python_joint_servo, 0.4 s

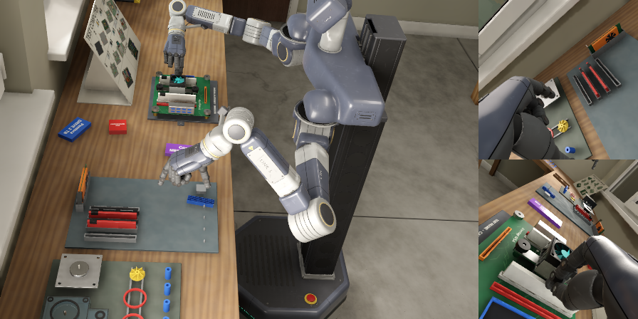R joints 66 72 -71 56 120 -103 -94, 464 -356 76, 1 31 -95, 1 95 31, 0, tips 13 46 122, 22 45 124, 9 53 127, -10 43 56, -22 41 51. L joints 80 83 -47 102 80 -97 15, 431 396 251, 1 1 -100, -100 0 -1, 72, tips 15 13 123, 15 -106 123, 6 -43 74, -10 -40 66, -21 -39 59. Torso joints 462. Base. Camera 455 1471 1293, -11 -74 -66, -99 4 11
right.servo_j([1.146, 1.261, -1.243, 0.980, 2.095, -1.800, -1.639])
right.gripper.move(0.000)
right.move_thumb(0.013, 0.046, 0.122)
right.move_index(0.022, 0.045, 0.124)
right.move_middle(0.009, 0.053, 0.127)
right.move_ring(-0.010, 0.043, 0.056)
right.move_little(-0.022, 0.041, 0.051)
left.servo_j([1.402, 1.456, -0.824, 1.788, 1.394, -1.700, 0.258])
left.gripper.move(0.072)
left.move_thumb(0.015, 0.013, 0.123)
left.move_index(0.015, -0.106, 0.123)
left.move_middle(0.006, -0.043, 0.074)
left.move_ring(-0.010, -0.040, 0.066)
left.move_little(-0.021, -0.039, 0.059)
torso.move(0.462)
base.move(0.000, 0.000, 0.000)

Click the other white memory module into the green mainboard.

right.servo_j([1.150, 1.282, -1.253, 0.986, 2.115, -1.803, -1.626])
right.move_thumb(0.018, 0.062, 0.115)
right.move_index(0.020, 0.038, 0.120)
right.move_middle(0.005, 0.039, 0.119)
right.move_ring(-0.010, 0.044, 0.056)
left.servo_j([1.404, 1.453, -0.826, 1.790, 1.392, -1.698, 0.258])
left.move_thumb(0.015, 0.012, 0.123)
left.move_index(0.015, -0.106, 0.124)
torso.move(0.463)
